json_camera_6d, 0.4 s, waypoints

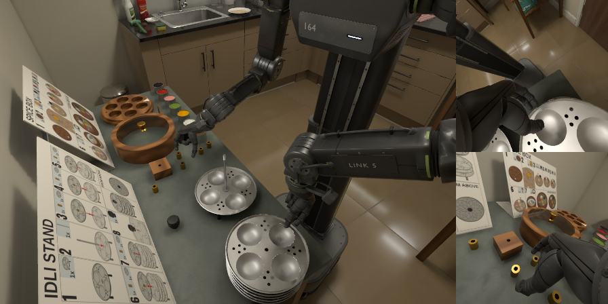R -146 -3 863, -19 92 35, -85 -33 40, 38, tips 13 5 105, 13 74 105, 5 36 62, -8 34 56, -17 33 50. L 154 168 614, -38 88 30, -64 -2 -77, 26, tips 13 -20 105, 20 -58 105, 5 -58 106, -8 -34 56, -18 -33 50. Base. Camera 632, -2 -75 -67
{"right": {"position": [-0.146, -0.003, 0.863], "rotation": [-0.484, 0.227, -0.845, -0.855, -0.331, 0.400], "gripper": 0.038, "thumb": [0.013, 0.005, 0.105], "index": [0.013, 0.074, 0.105], "middle": [0.005, 0.036, 0.062], "ring": [-0.008, 0.034, 0.056], "little": [-0.017, 0.033, 0.050]}, "left": {"position": [0.154, 0.168, 0.614], "rotation": [0.669, 0.483, -0.565, -0.638, -0.017, -0.770], "gripper": 0.026, "thumb": [0.013, -0.020, 0.105], "index": [0.020, -0.058, 0.105], "middle": [0.005, -0.058, 0.106], "ring": [-0.008, -0.034, 0.056], "little": [-0.018, -0.033, 0.050]}, "base": [0.000, 0.000, 0.000]}

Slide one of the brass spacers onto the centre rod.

{"right": {"position": [-0.150, 0.022, 0.873], "rotation": [-0.484, 0.227, -0.845, -0.855, -0.331, 0.400], "gripper": 0.029, "thumb": [0.013, 0.011, 0.105], "index": [0.013, 0.066, 0.105], "middle": [0.005, 0.036, 0.063], "ring": [-0.009, 0.034, 0.055], "little": [-0.018, 0.033, 0.050]}, "left": {"position": [0.152, 0.180, 0.626], "rotation": [0.669, 0.483, -0.565, -0.638, -0.017, -0.770], "gripper": 0.026, "thumb": [0.012, -0.019, 0.105], "index": [0.020, -0.058, 0.105], "middle": [0.005, -0.058, 0.106], "ring": [-0.009, -0.034, 0.056], "little": [-0.017, -0.032, 0.050]}, "base": [0.000, 0.000, 0.000]}
